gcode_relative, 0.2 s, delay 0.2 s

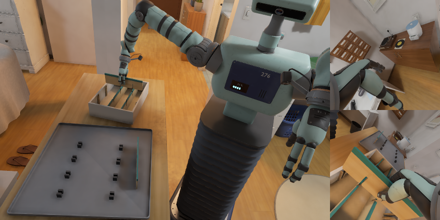R 19 -648 132, -5 -2 -100, 97 24 -5, 0, tips 13 31 104, 18 43 106, 3 45 105. L 497 117 443, 0 0 -100, -100 0 0, 81, tips 13 10 103, 18 -89 104, 3 -90 105. Base. Camera 892 -13 749, -75 -30 -59, -45 88 12

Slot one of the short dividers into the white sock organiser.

T1 G91 G1 X0.1 Y-0.6 Z-2.9 A1.1 B-3.5 C0.0 S0.1
